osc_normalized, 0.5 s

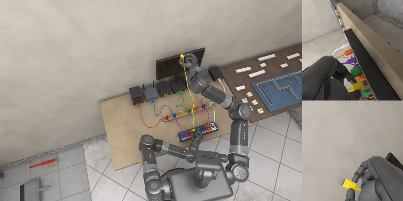R 688 -82 554, 80 59 -12, 60 -80 1, 5, tips 19 32 107, 18 60 108, 7 45 63, -10 43 56, -22 42 51. L 390 -142 61, 94 8 -33, -9 100 0, 4, tips 15 -33 124, 16 -59 125, 6 -45 63, -10 -43 56, -22 -41 51. Base. Camera -51 219 1461, 48 -7 -88, -20 -98 -4

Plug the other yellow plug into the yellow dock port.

[0.001, 0.002, 0.000, 0.000, 0.000, 0.000, 1.00, 0.000, 0.000, 0.000, 0.000, 0.000, 0.000, 0.000, 0.000, 0.000, 0.000, 0.000, 0.000, 0.000, 0.000, 0.000, 0.004, 0.002, -0.037, 0.000, 0.000, 0.000, 1.00, 0.000, 0.000, 0.000, 0.000, 0.000, 0.000, 0.000, 0.000, 0.000, 0.000, 0.000, 0.000, 0.000, 0.000, 0.000, 0.000, 0.000, 0.000]
